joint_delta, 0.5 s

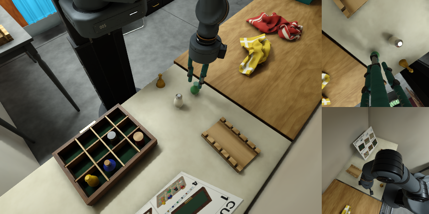R joints -42 24 42 128 -4 13 7, 456 196 85, 0 0 -100, 14 -99 0, 42. Torso joints 815. Base. Camera 780 -206 672, -45 30 -84, 59 80 -3

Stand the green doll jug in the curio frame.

R496507551500526437504500 B500500500
